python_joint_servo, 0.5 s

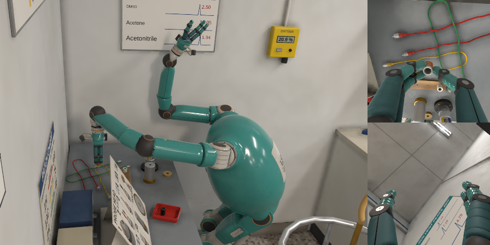R joints 120 12 5 97 -3 26 54, 273 -92 1556, -54 4 84, -33 -93 -17, 126, tips 0 -75 146, 12 74 147, -12 74 147. L joints 123 56 -75 59 -84 101 -36, 649 236 935, -1 3 -100, 38 -92 -3, 12, tips 0 15 145, 12 -13 147, -12 -13 147. Torso joints 348. Base. Camera 50 1701 1872, 13 -90 -42, -98 -17 8
right.servo_j([2.090, 0.204, 0.082, 1.700, -0.048, 0.454, 0.934])
right.gripper.move(0.126)
right.move_thumb(0.000, -0.075, 0.146)
right.move_index(0.012, 0.074, 0.147)
right.move_middle(-0.012, 0.074, 0.147)
left.servo_j([2.153, 0.971, -1.307, 1.036, -1.470, 1.766, -0.628])
left.gripper.move(0.012)
left.move_thumb(0.000, 0.015, 0.145)
left.move_index(0.012, -0.013, 0.147)
left.move_middle(-0.012, -0.013, 0.147)
torso.move(0.348)
base.move(0.000, 0.000, 0.000)

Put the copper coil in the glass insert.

right.servo_j([2.095, 0.205, 0.083, 1.697, -0.048, 0.453, 0.935])
left.servo_j([2.248, 1.049, -1.287, 1.444, -1.325, 1.814, -0.252])
left.gripper.move(0.000)
left.move_thumb(0.000, 0.005, 0.141)
left.move_index(0.012, -0.005, 0.144)
left.move_middle(-0.012, -0.005, 0.144)
torso.move(0.347)
